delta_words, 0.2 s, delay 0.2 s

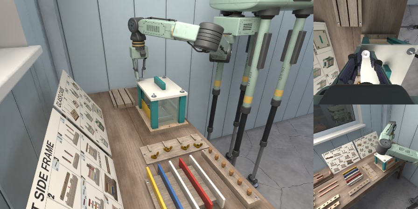R -92 314 970, 0 100 0, 94 0 35, 21. Base. Camera 1252, 0 45 89, 100 1 0

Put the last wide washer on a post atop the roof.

R down 6 tipaway 0 close 21
